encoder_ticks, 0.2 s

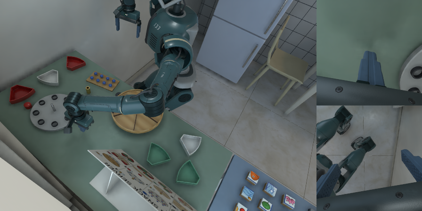R joints 136 24 -100 124 131 -76 28, 262 -38 241, 0 2 -100, 90 -44 -1, 110. L joints 108 69 -122 86 -82 74 -106, 461 457 42, 1 -1 -100, 87 -50 1, 0. Torso joints 323. Base. Camera 266 925 870, -16 -58 -79, -99 8 14
3596,2319,913,3462,3538,1187,2367,110,3273,2833,655,3029,1115,2893,846,0,323,0,0,2048

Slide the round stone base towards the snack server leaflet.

3596,2320,913,3462,3538,1187,2367,110,3287,2823,665,3023,1122,2917,849,0,324,0,0,2048
